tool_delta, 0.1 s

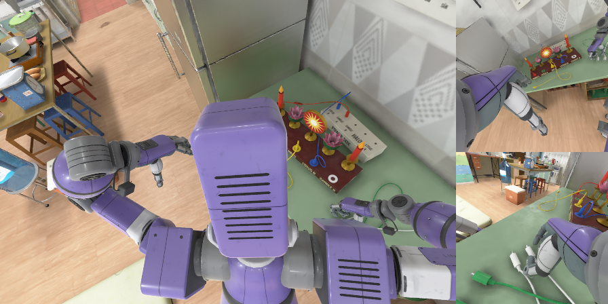R 281 910 191, -28 92 -28, -71 0 71, 17, tips 16 24 106, 17 69 108, 6 43 74, -10 40 66. L -228 495 260, 0 100 0, -64 0 -77, 96, tips 15 12 123, 21 -106 124, 4 -106 125, -13 -107 122. Base. Camera 924, -14 85 50, 99 17 0

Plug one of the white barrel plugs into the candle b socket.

R496502517500500500501t500500500i500500500m500500500r500500500 L500500500 B500500500
